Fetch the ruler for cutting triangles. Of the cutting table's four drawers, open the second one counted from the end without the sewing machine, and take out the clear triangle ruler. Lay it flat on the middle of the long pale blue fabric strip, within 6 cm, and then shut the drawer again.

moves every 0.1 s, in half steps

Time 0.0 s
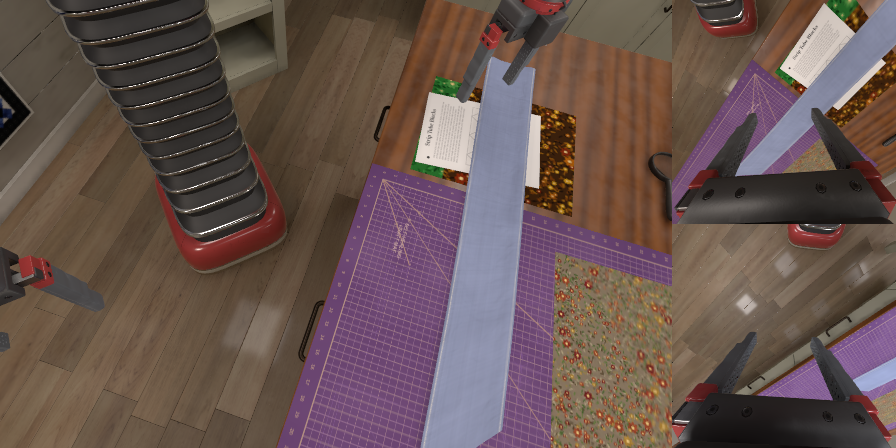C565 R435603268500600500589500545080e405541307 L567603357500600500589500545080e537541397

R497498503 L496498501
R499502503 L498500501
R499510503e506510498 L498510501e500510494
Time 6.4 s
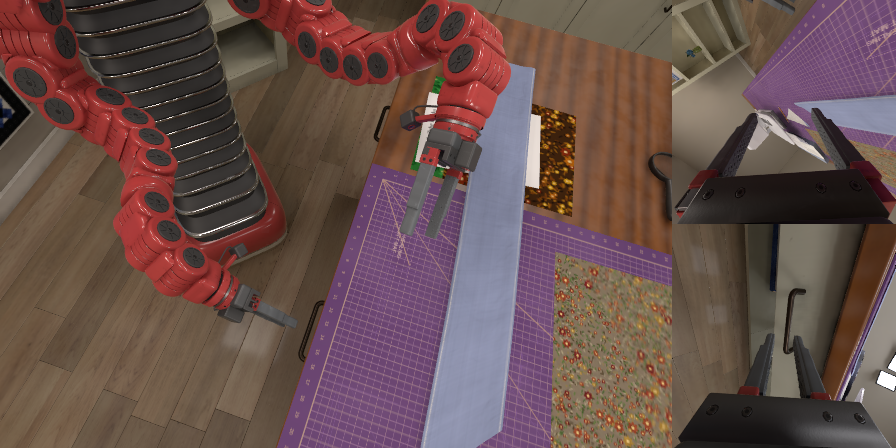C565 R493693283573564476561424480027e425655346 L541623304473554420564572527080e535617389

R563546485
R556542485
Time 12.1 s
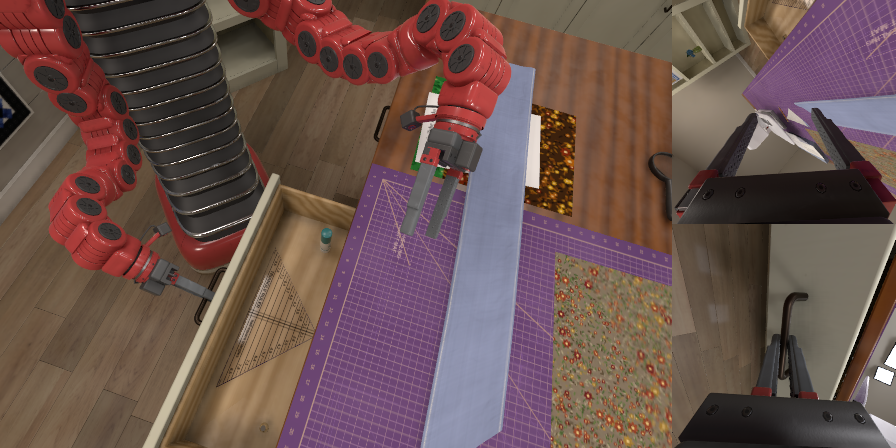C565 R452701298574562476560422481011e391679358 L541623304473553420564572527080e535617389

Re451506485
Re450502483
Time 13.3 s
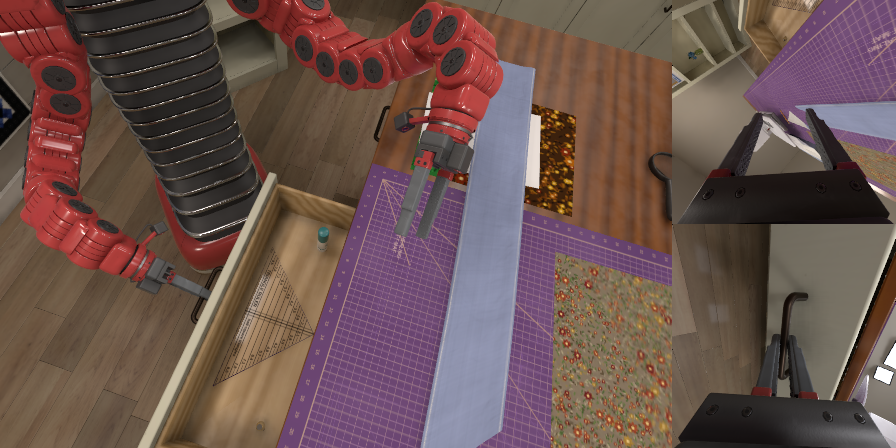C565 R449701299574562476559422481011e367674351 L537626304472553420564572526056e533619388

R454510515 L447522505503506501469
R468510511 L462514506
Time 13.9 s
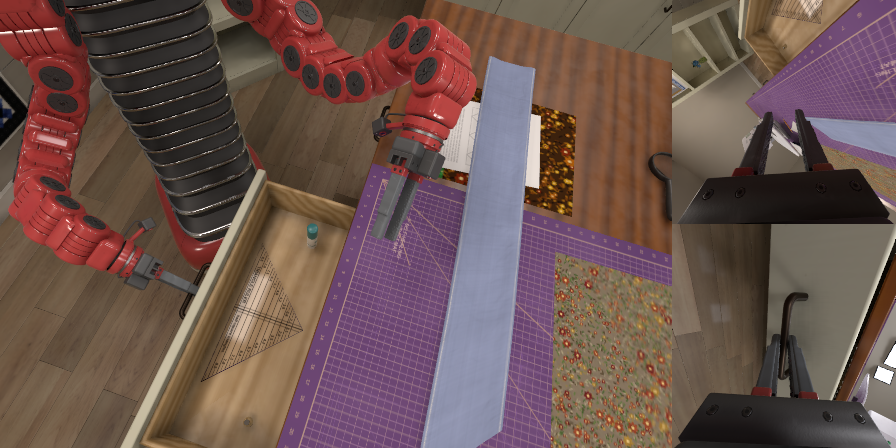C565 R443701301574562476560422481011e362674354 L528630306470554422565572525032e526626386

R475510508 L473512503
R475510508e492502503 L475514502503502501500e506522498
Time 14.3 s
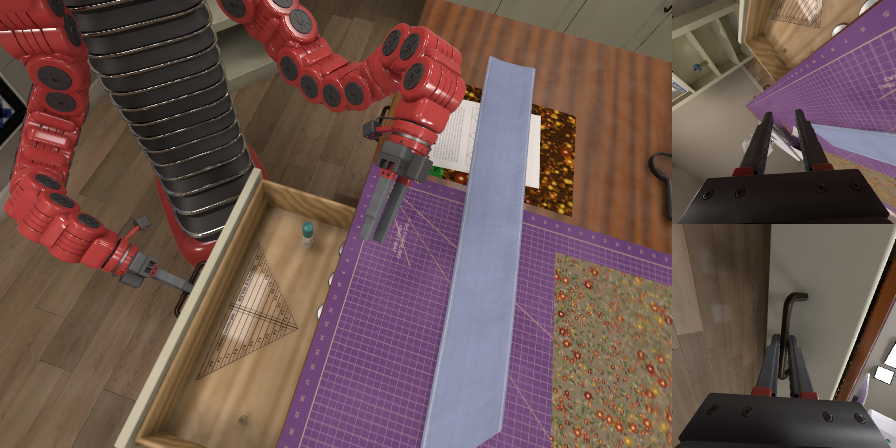C565 R441701302574562476560422481011e360674355 L525633306468555423565572525032e526630385

R444510517 L408540516506512498500e482544508
R432510523e453494530 L384558520510516499500e464552506
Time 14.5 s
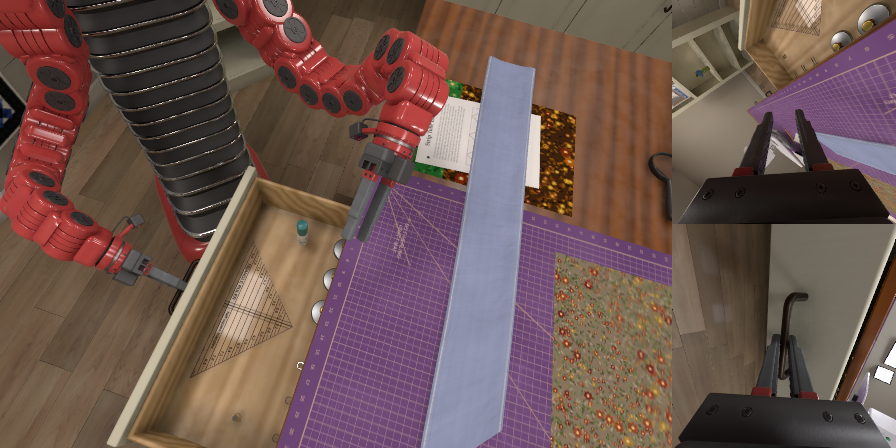C565 R436701303574562476560422481011e358673357 L516637307466557425566571524032e525634387

R428510524e449492532 L377562522510516499500e460550507
R430510524 L377564524512516498500e462542513
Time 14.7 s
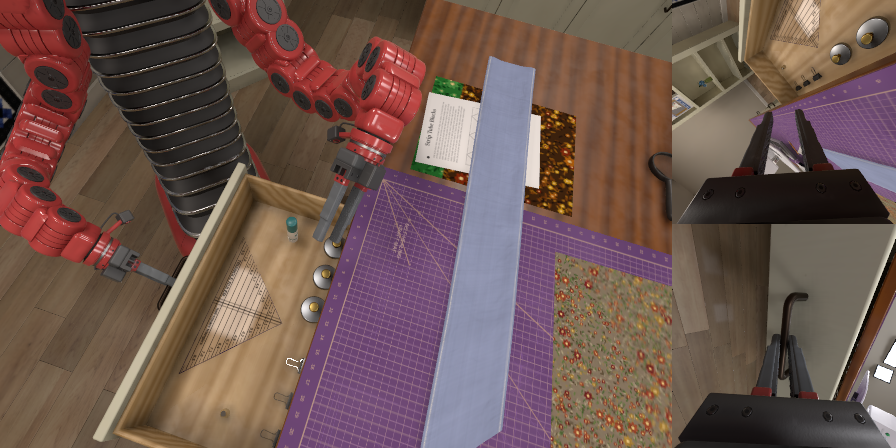C565 R431701305574562476559422482011e353673360 L505643309463559429568570523032e521639387

R432510523 L380566526512518498500e466538518
R439510518 L381566527513518500500e468530519
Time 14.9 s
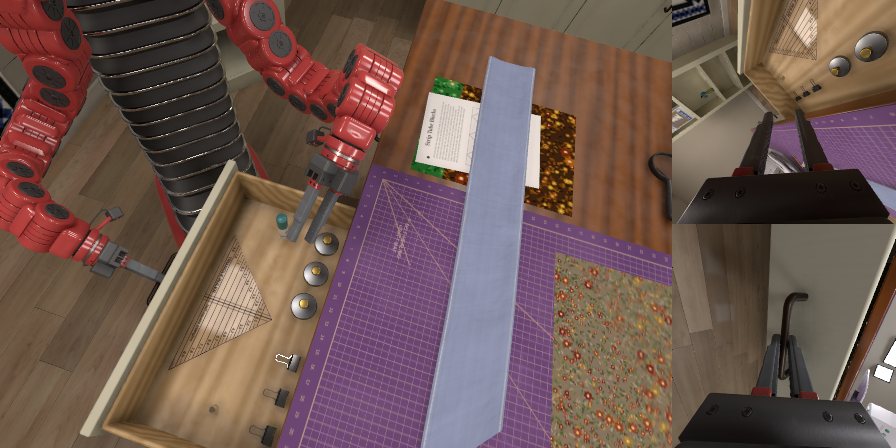C565 R425701307574562476559422481011e349672363 L494650312459562433569569522032e518642389

R448510515 L384562526512518498500e471522520
R466508511 L400552523510514499500e477510518
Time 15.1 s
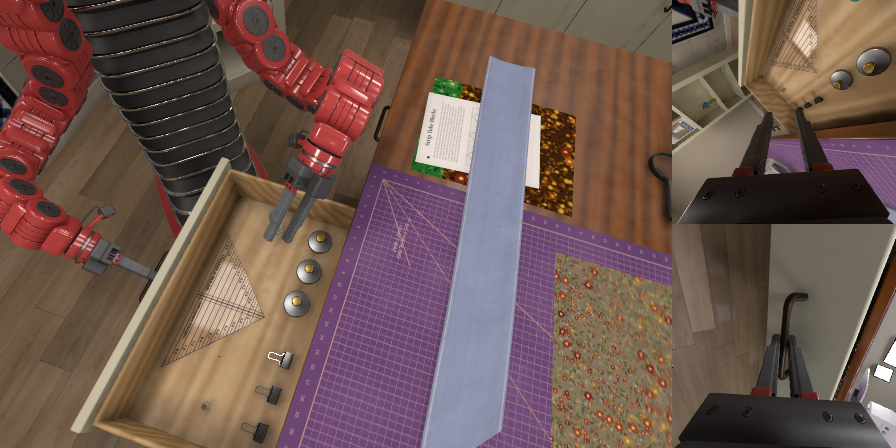C565 R422701308575562476559422481011e347672365 L484656314457565438571567521032e515645391

R483504506 L424540517508512499500e484504514
L455522511e491502510
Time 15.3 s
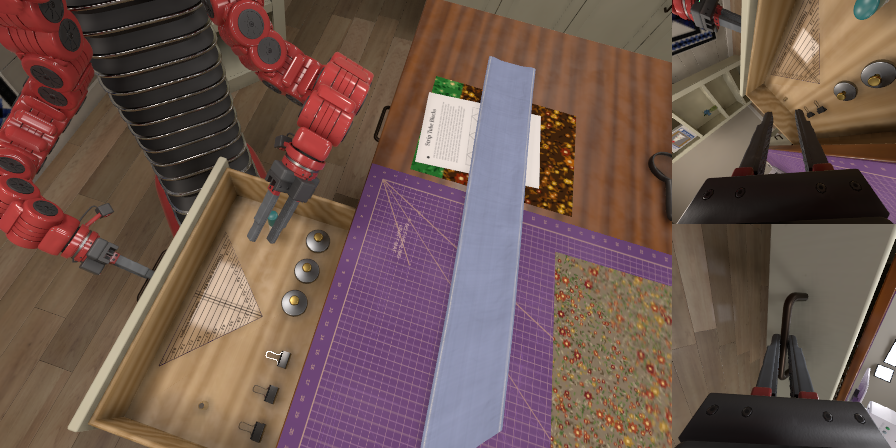C565 R421701308574563476560422481011e346672366 L477659315455567441572567520032e513645393

L479510507
hold
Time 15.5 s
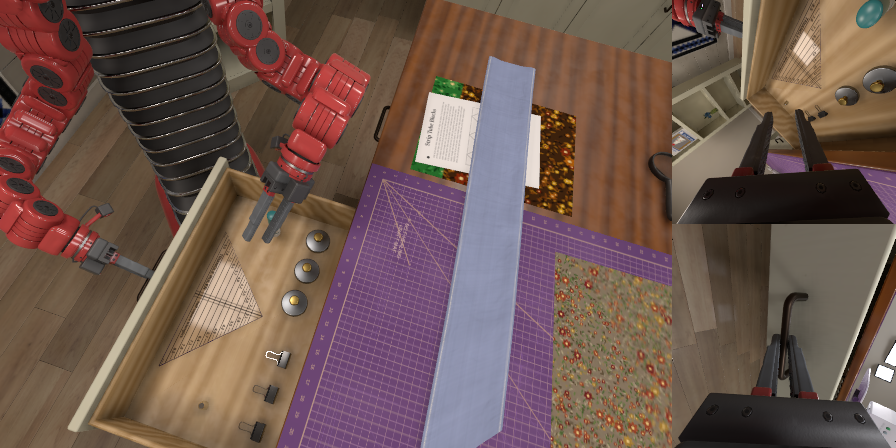C565 R421701308574563476560422481011e346672366 L476660316454567441572567520032e513645394

hold
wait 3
L503498501
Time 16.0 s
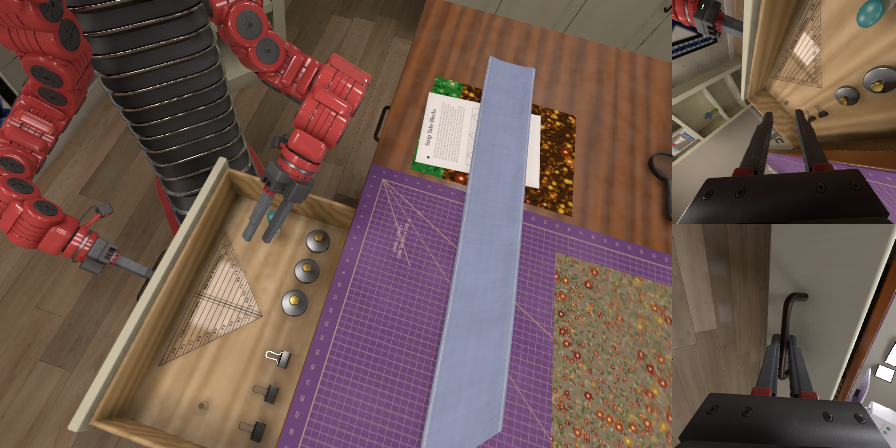C565 R421701308574563476560422481011e346672366 L476660316454567441572567520032e513645394

hold
hold
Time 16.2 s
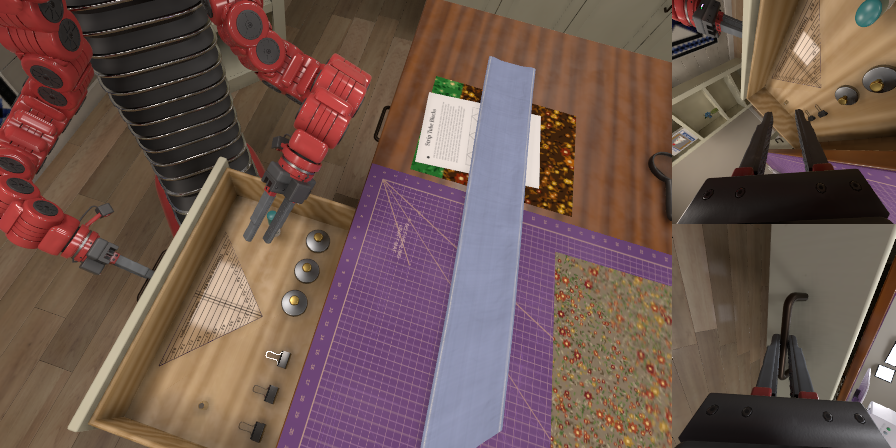C565 R421701308574563476560422481011e346672366 L477660316454567441572567520032e513645394

hold
R498500501 L499498503
R503498501501500502510
R504498501501500502508
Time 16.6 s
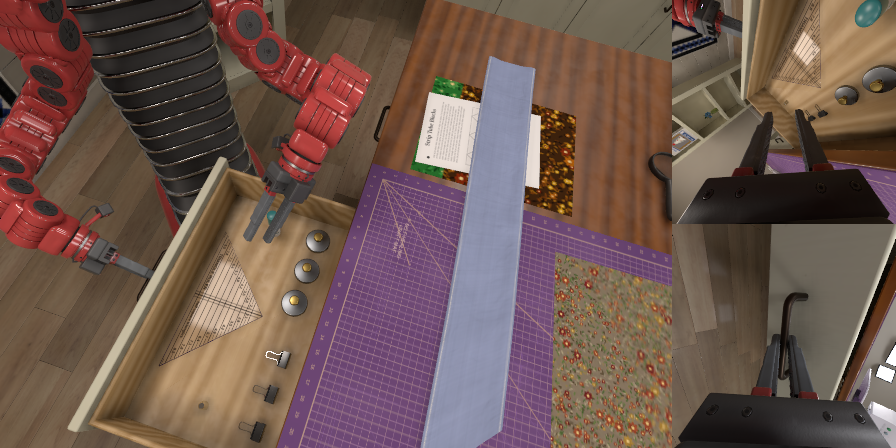C565 R421701308574563476560422481011e347672366 L476660316454567441572567520032e513645394

hold
hold
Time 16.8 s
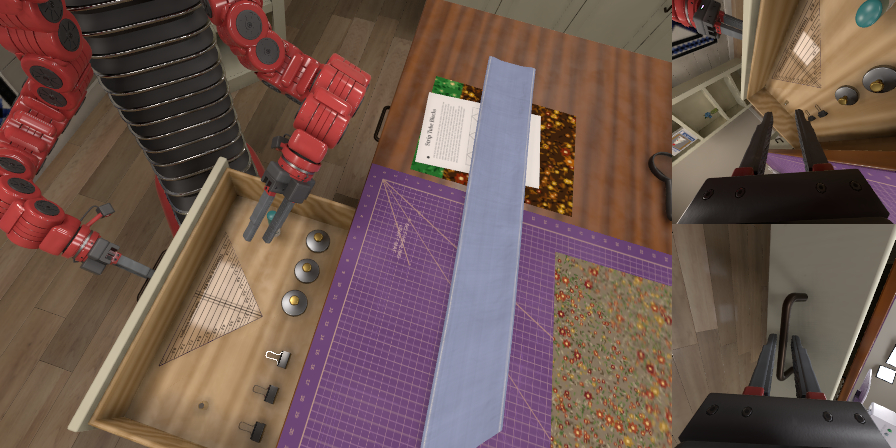C565 R422701308574564477561423481021e347672365 L476660316454567441572567520032e513645394

R496494501
R479474505
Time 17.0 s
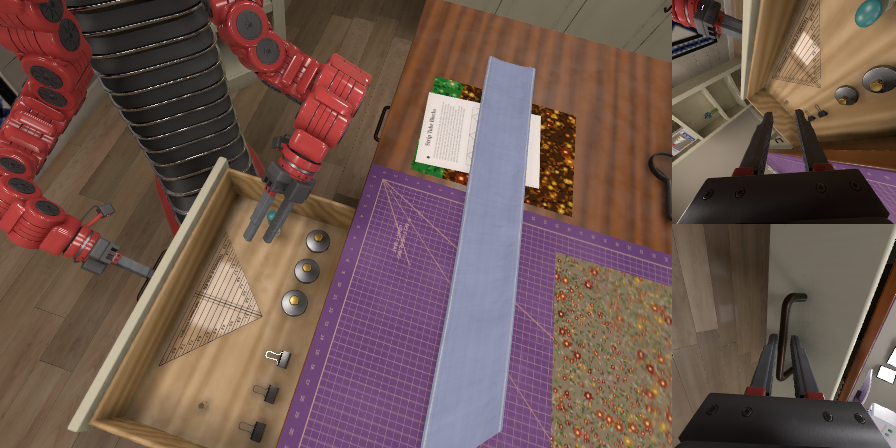C565 R422701308573564477561423481019e347672365 L476660316454567441572567520032e513645394

R466450505496498501507
R472420491488488502500
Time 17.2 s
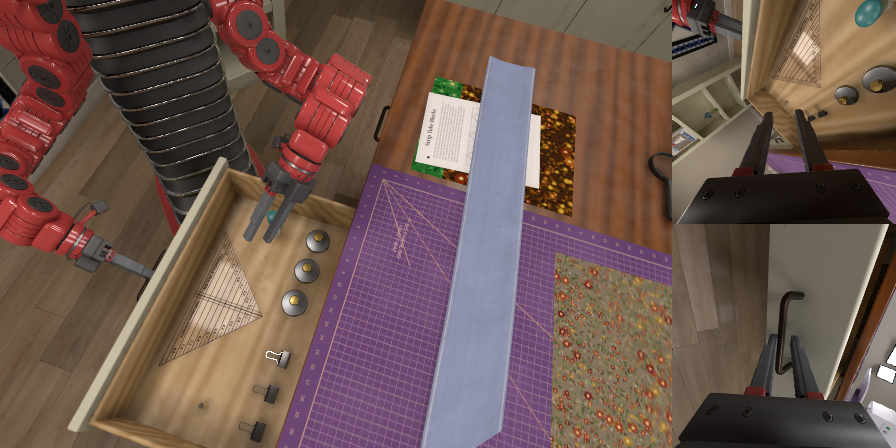C565 R420699308573564477561423481019e345670365 L477660316454567441572567520032e513645394

R494396475478476503500
R512388460472470503500
